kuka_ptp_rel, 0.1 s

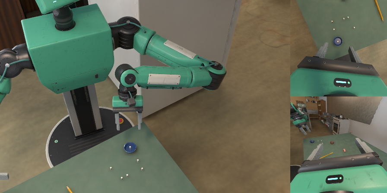R joints 33 44 5 96 -63 76 -63, 610 -345 250, 36 93 -7, 90 -33 28, 110. L joints 77 40 -66 138 -109 101 71, 446 112 123, 39 -14 -91, -34 -94 0, 70. Torso joints 523. Camera 1139 -91 1113, -62 24 -75, 37 93 -1

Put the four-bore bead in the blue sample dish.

END
